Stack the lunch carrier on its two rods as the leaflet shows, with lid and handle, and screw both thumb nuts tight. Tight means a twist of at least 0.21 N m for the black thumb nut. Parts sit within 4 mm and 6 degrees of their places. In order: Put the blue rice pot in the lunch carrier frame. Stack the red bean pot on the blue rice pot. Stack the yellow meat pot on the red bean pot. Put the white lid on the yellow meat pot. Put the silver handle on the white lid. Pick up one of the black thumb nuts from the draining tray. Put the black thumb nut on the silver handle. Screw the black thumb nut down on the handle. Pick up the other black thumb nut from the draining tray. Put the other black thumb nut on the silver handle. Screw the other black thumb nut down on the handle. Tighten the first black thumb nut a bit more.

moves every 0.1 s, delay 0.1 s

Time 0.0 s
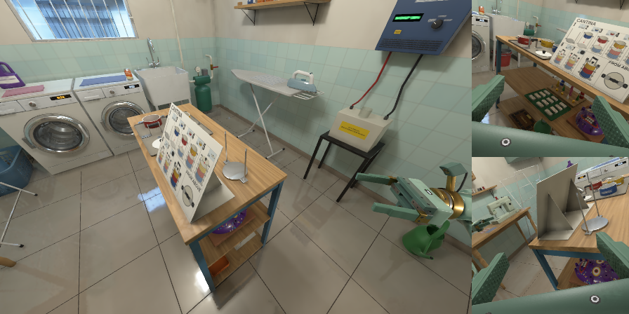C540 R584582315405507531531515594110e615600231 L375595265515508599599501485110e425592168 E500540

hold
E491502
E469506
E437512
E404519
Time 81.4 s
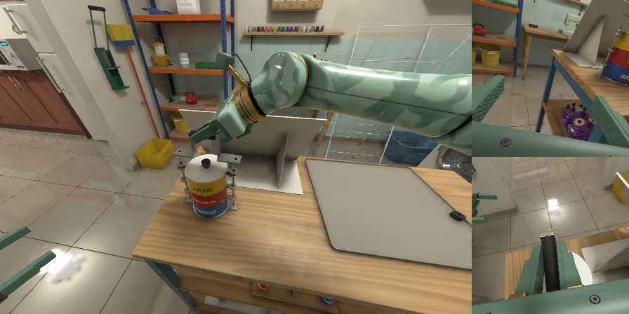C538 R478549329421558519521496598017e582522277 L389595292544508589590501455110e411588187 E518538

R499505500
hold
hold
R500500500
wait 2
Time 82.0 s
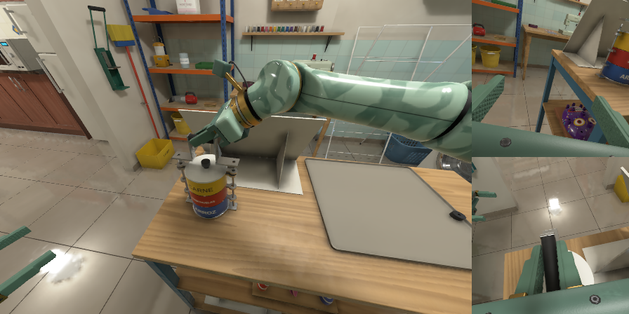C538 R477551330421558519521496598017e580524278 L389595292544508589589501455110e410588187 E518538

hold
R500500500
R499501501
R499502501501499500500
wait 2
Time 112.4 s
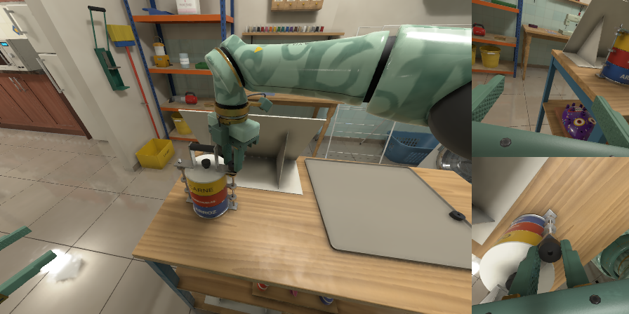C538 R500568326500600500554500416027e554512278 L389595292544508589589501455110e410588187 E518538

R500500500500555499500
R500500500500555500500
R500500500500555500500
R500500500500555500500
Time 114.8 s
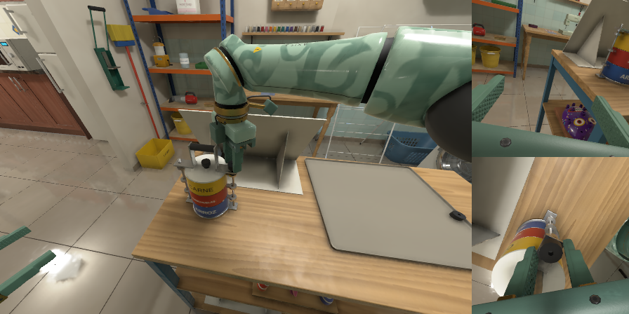C538 R500568326501600500566499425033e553512278 L389595292544508589589501455110e410588187 E518538

R500499500500446500500
R500499500500446500500
R500500500500445500500
R500500500500445500500
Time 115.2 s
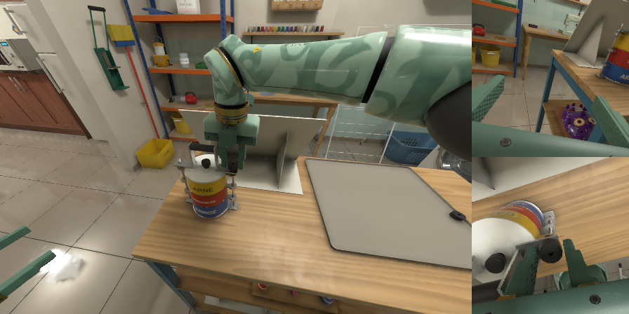C538 R500568326501600500599499487033e553512278 L389595292544508589589501455110e410588187 E518538

R500500500500445500500
R500499499499445500500
R500499499499445500500
R500499500500446500500
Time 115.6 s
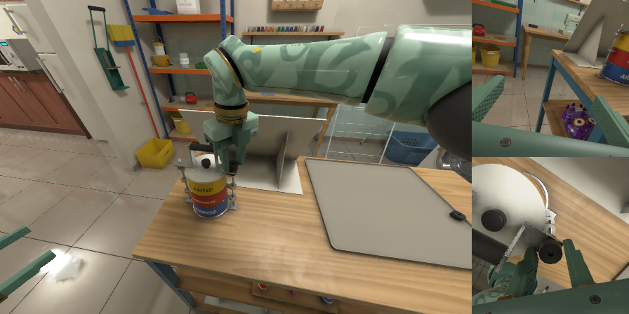C538 R500568326501600500577500564033e553512278 L389595292544508589589501455110e410588187 E518538

R500500500500446500500
R501500499500445500500
R500500499499445500500
R500499500499445500500
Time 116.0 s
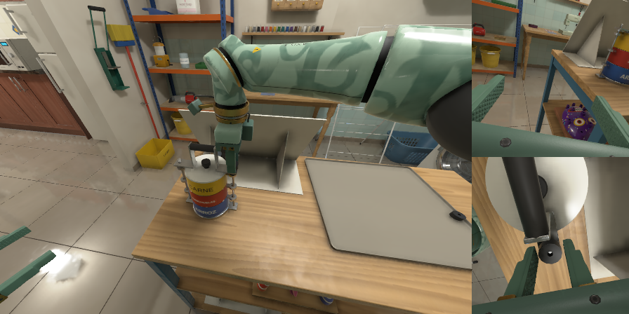C538 R500568326501600500506500600033e553511278 L389595292544508589589501455110e410588187 E518538

R500499500500445500500
R500500499500446501500
R500500499499446500500
R500500500499445500500
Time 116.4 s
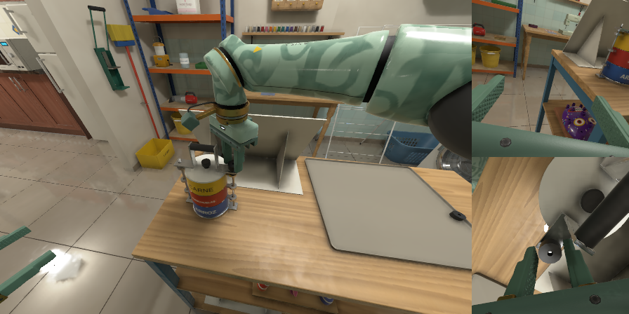C538 R500568326500600500424500565033e553512278 L389595292544508589589501455110e410588187 E518538

R500499500500445500500
R500499500500449500500
R500499500500468500500
hold
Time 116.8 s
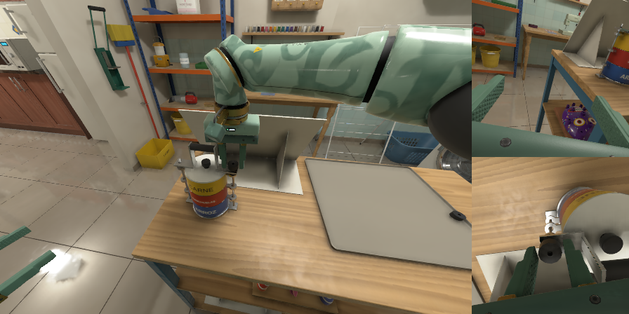C538 R500568326500600500400500494033e553512278 L389595292544508589589501455110e410588187 E518538

hold
R501500499500500500500
hold
hold
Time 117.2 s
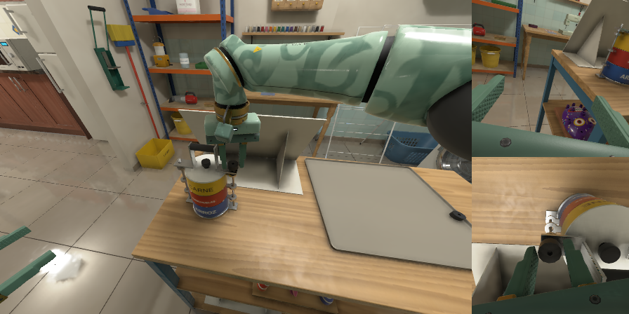C538 R500568326500600500400500490033e553512278 L389595292544508589589501455110e410588187 E518538

R500499500500500500467
hold
hold
hold
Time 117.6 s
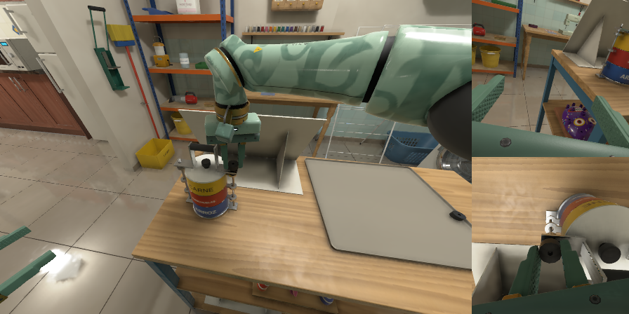C538 R500568326500600500401500490025e553512278 L389595292544508589589501455110e410588187 E518538

R500500499500504500500
R500500499500523500500
R500500499500544500500
R500500499500553500500
